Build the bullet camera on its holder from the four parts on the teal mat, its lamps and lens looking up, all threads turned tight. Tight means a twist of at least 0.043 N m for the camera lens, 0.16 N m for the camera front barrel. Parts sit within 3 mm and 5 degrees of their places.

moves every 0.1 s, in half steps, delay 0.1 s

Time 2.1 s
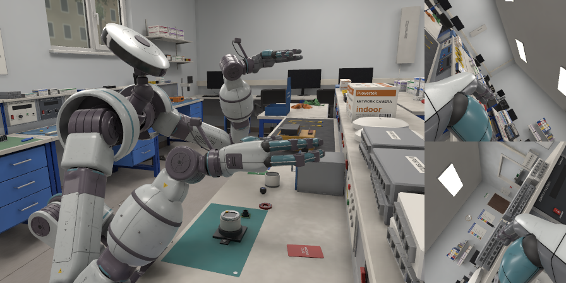C514 R542544422592491538538490408119t521486652i530630654m506630655e409639409 L575488572589491455455504411119t521513652i530370654m506370654e522596627

hold
B495499495
B483495484
B467491470
B455488460
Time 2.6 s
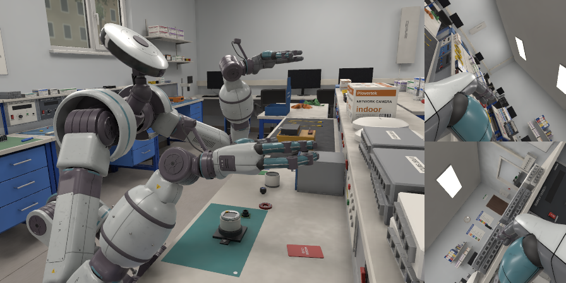C514 R535545417593491536535490407119t521486652i530630654m506630655e403639409 L573489567587491452452503412119t521513652i530370654m506370654e521596624

B450487456
B455488459
B467491469
B483496484
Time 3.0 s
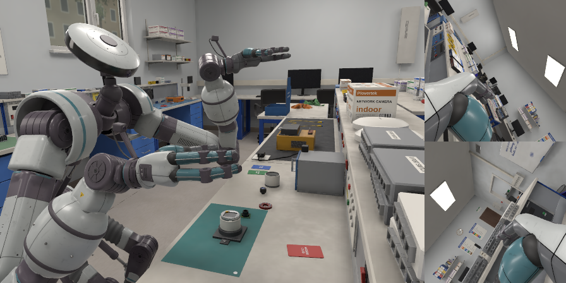C514 R493544397597490523522490403119t521486652i530630654m506630655e361639406 L550487540580490441442504419119t521514652i530370654m506370654e509596603

hold
hold
hold
hold
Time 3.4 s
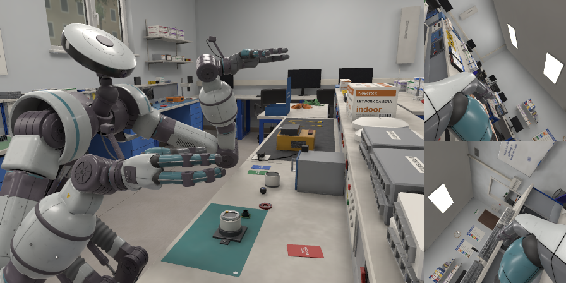C514 R494544397597491522522490403119t521486652i530630654m506630655e360639407 L552489540580491441441503419119t521514652i530370654m506370654e508596602

hold
hold
hold
hold
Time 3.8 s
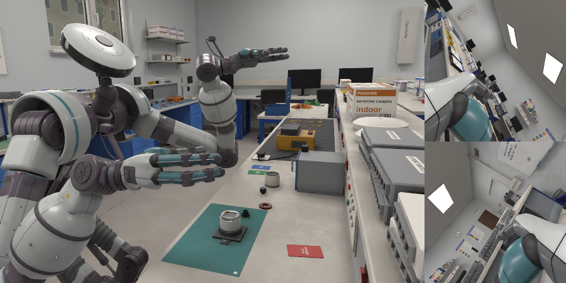C514 R493544397597491522521490403119t521486652i530630654m506630655e359639407 L551488539580491441441503419119t521514652i530370654m506370654e508596602

hold
hold
Li499500500m500503500
Li497500500m500524497
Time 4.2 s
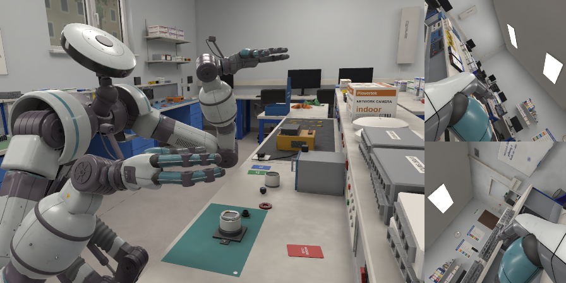C514 R493544396597491522521490403119t521486652i530630654m506630655e359639407 L551488539580491441441504419119t521514652i530370654m506370654e508596602

Li494500500m501558479
Li493500499m502569450
Lm502549445
Lm502520460
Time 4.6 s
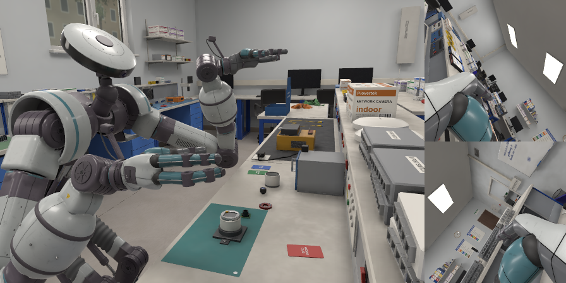C514 R493544397597491522521490403119t521486652i530630654m506630655e359639407 L551488539580491441441503419089t521514652i523372654m507436621e508596602

hold
Lm500501494
Li499501500m500500498
R497500496496500507500 L497508494508500502500t500496501i499504500
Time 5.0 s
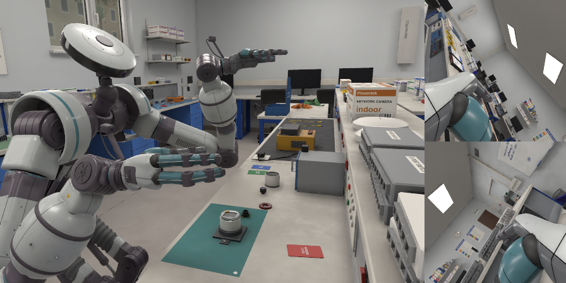C514 R493544397597491522521490403119t521486652i530630654m506630655e359639407 L551488539580491441441503419083t521514652i522375654m508446594e508596602

R494502495491502518500 L491522486517500507500t500493501i499507500
R491502491482504529500 L484536478530500511500t500490501i500507499
R490504485476504542500 L482550470542500515500t500490501i500507499e506472528
R485504485472502549500 L480558465549502519500t500489500i500507499e509466530
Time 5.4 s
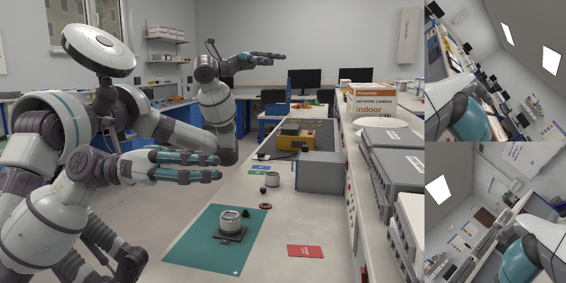C514 R492546395598508520521485404119t521486652i530630654m506630655e356632398 L549495536580505441441513421069t522505653i521385655m508445593e508594604

R484506487470502552500 L479562462551504520500t500489500i500508500e509466521
R482506491472500553500 L478562461552508521500t500489500i500510500e510468512
R481506492472500553500 L478562461551510523500t500490500i500511500e514458516
R483506493475500548500 L481554463544512519500t500489500i500511500e512414558
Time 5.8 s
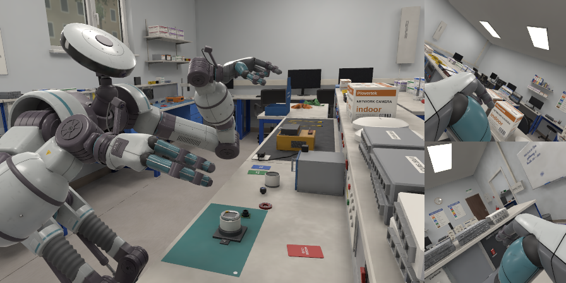C514 R488549392587547514528475407119t521486652i530630654m506630655e347603376 L544509527576537446435533432051t522492653i521395655m508445593e510588609

R488504493479498541500 L485546469536512517500t500490500i501511500e507386585
R491502495481498535500 L486540479532512517500t500490500i501511500e501392571
R493502496484498530500 L489534483526510516500t500491500i501511500e501424541
R494504495490498524500 L492526485518508514500t500491500i500505500e501456519
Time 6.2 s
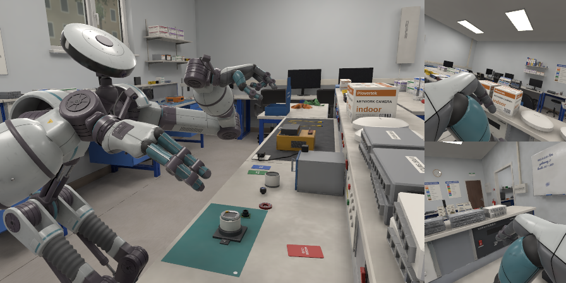C514 R484551390570571505537470412119t521486652i530630654m506630655e344575365 L540520522567558454427543447033t522480653i522409655m508445593e512568622

R496504495492498519500 L496520486514508512500t500490500i500505500e501474507
R497502496493500514500 L495516488513508509500t500499500e502480505
R498500499493500514500e495424493 L495516488512508507500t501492498i502513498m500500497e502482505
R496502498493500514500 L495516488512506507500t500499500i500501500m500500499e503480499
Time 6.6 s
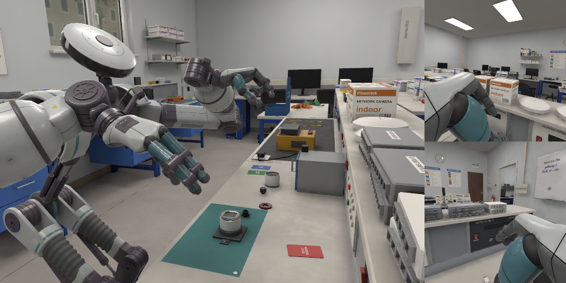C514 R483552389559581500542470414119t521486652i530630654m506630655e342554362 L538526519560568459421543456021t522472653i523417655m508445593e512560624

R497502496493498514500 L495516488511506508500i500501500e503480504
R495504493492498520500e474340511 L492524485515508510500t500492499i500505499m500500499e502476501
R490506493487496529500e484312521 L489534478524512515500t500498500i500497500m500500501e506464501
R489510494480494537500e506332528 L486546475531516519500e504452500
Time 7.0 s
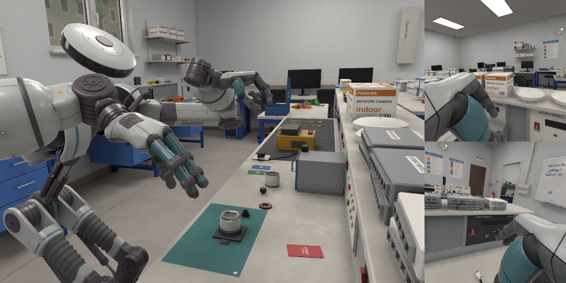C514 R481553387549587496546470416119t521486652i530630654m506630655e339534362 L537530516554575463417543464013t522467653i523421654m509445591e513556625

R482522484477488540500e507400522 L485560465534520522500i499494501e504440502
R468534470474482541500e492464511 L484570458533522527500e503430499
R461534466480480530500e472502506 L482564461528520524500e505440496
R467526473486482513500e459506510 L484546471518514516500t500501500e503460495
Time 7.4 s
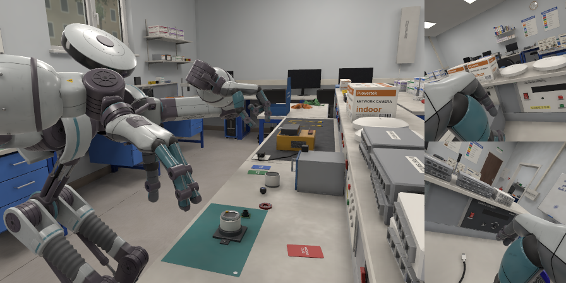C514 R475559383523596483562472427119t521486652i530630654m506630654e339510367 L533544509537590478407535486017t522468653i523416655m509445593e514544624

R474520482491486504500e454488519 L488536480511510513500e499472497
R476520485492486503500e456462529 L490534484508510511500e499476497
R477522483492486503500e456456531 L492536485508510511500e500478496
R474522480492486503500 L490552477511510513500e506492485
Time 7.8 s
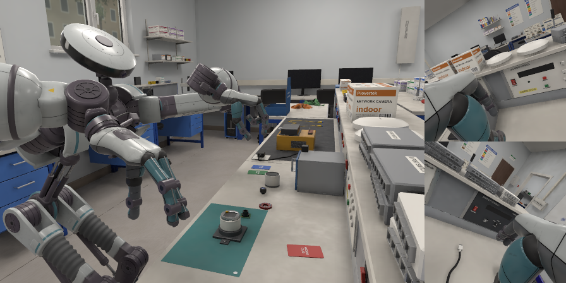C514 R469564378521595479572470437119t521486652i530630654m506630654e329508371 L530553505528595484404527497017t522468653i523416655m509445593e514537622

R472524476494486503500 L481578463514512516500e513514466
R476520481495488502500 L477598454515514519500e518534457
L476604451512516520500e516542456
R498502499 L477604454510516519500e513546457
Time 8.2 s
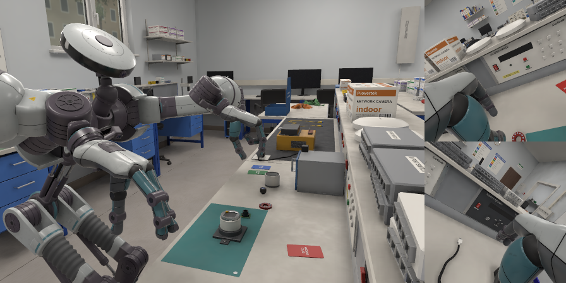C514 R464569374521595476578469446119t521486652i530630654m506630654e320500377 L525573496513599493401513510018t522468653i523416655m509445593e517541614

L478600457510514516500e512546456
L478586464508512515500e508540463
L483564473505510512500e504530475
L490538484503506508500
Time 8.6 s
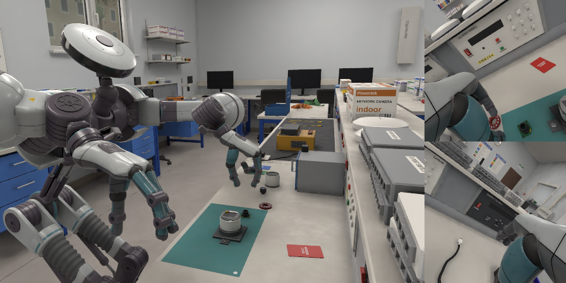C514 R464568374521595476578469445119t521486652i530630654m506630654e320500377 L520592488502600500402502519018t522468653i523416655m509445593e519549606

L497516494
hold
hold
hold
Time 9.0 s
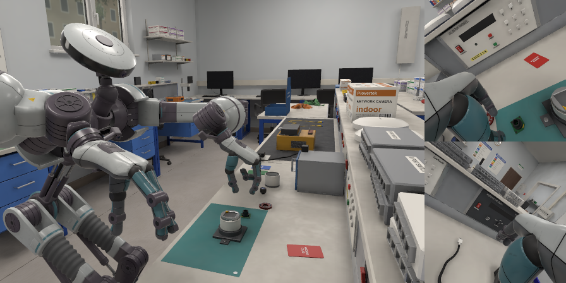C514 R464568374521595476578469445119t521486652i530630654m506630654e320500377 L519594487500600500402500520018t522468653i523416655m509445593e519551606

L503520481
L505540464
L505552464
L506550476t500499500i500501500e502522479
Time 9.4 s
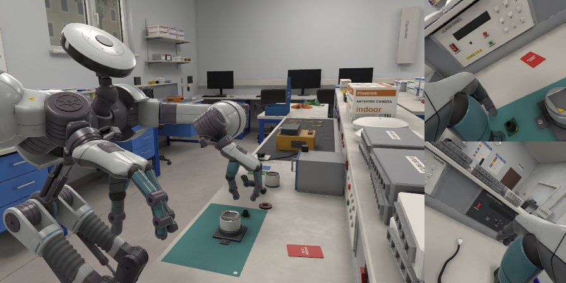C514 R464568374521595476578469445119t521486652i530630654m506630654e320500377 L520601482500600500402500520018t522468653i523416655m509445593e520555600

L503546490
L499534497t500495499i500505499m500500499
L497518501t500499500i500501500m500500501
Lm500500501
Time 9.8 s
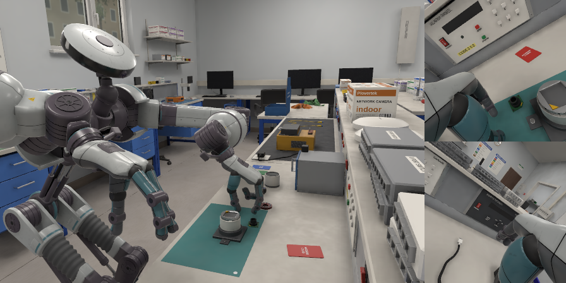C514 R464568374521595476578469445119t521486652i530630654m506630654e320500377 L520608480500600500402500520013t522466653i523419654m509446592e520558599

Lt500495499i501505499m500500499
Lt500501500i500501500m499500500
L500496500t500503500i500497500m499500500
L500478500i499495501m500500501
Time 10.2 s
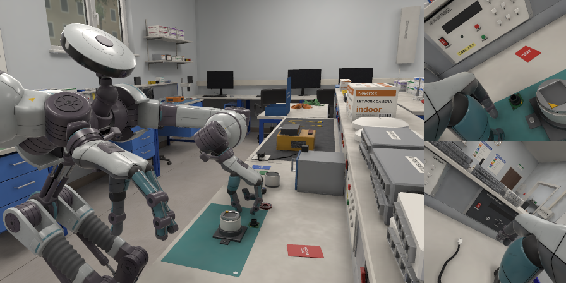C514 R464568374521595476578469445119t521486652i530630654m506630654e320500377 L520608480500600500402500520013t522466653i523419654m508446593e520558599

L501458498500502500500
L506446492501510498500e504466502
L511448483500522500500e502464505
L517470477500534500500e499478515
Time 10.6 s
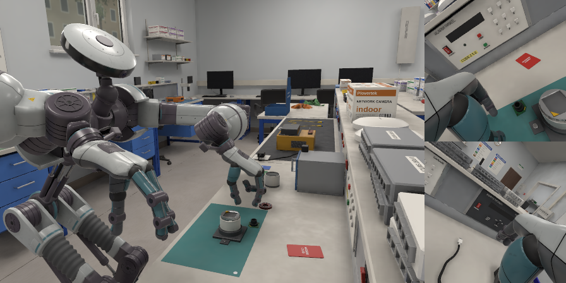C514 R464568374521595476578469445119t521486652i530630654m506630654e320500377 L521599479501600500403501525018t521469653i523416655m508446593e521554599

L519492472500544500500e497494519
L522504471499548502500e495504518
L520506470497546501500e495506518
L518504475496538500500
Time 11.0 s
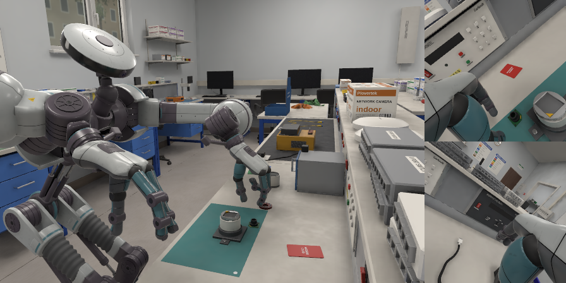C514 R464568374521595476578469445119t521486652i530630654m506630654e320500377 L525597473500600501416499554018t521469653i523416655m508446593e520552602

L512502481497528501500
L507502490497516501500
hold
hold
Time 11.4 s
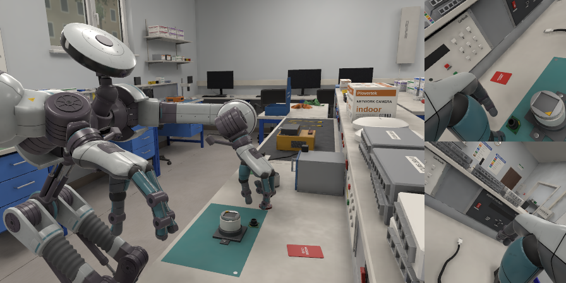C514 R464568374521595476578469445119t521486652i530630654m506630654e320500377 L527598469500600500427500568018t521469653i523416655m508446593e520552603

hold
L495512484
L491524470
L490538472
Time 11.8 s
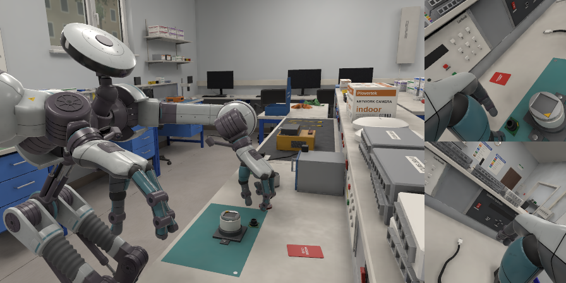C514 R464568374521595476578469445119t521486652i530630654m506630654e320500377 L526600466500600500427500568018t521469653i523416655m508446593e520554601

L494542486t500499501i500502500e501516485
L497536496t500496501i500503500
L500526500t500496500i500505499m500500499
L500514500t500499500i500502500m500500499
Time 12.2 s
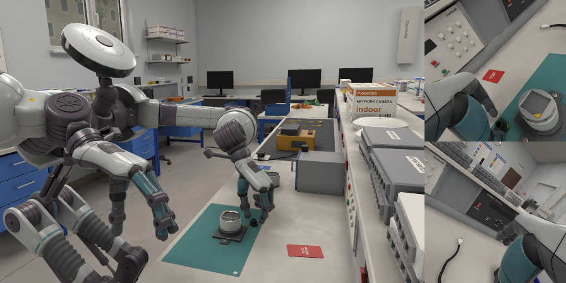C514 R464568374521595476578469445119t521486652i530630654m506630654e320500377 L526607465500600500427500568014t522466654i523418655m508446593e520558599

L498506499t500499500m500501500
Lm500500501
Lt500499500
Lt500498500i500502500
Lt500495500i501506500
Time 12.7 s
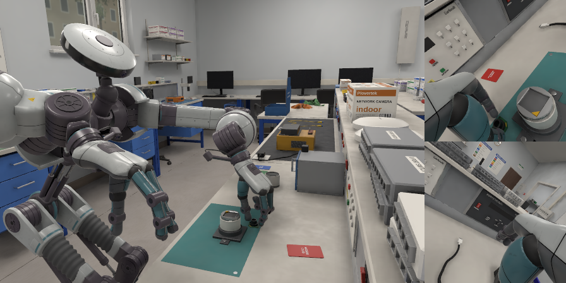C514 R464568374521595476578469445119t521486652i530630654m506630654e320500377 L525608464500600500427500568012t522465654i523419655m509446593e520558599

Lt500494500
Lt500494500i501506500
Lt500495500i501506500
Lt500498499i500503499m500500499
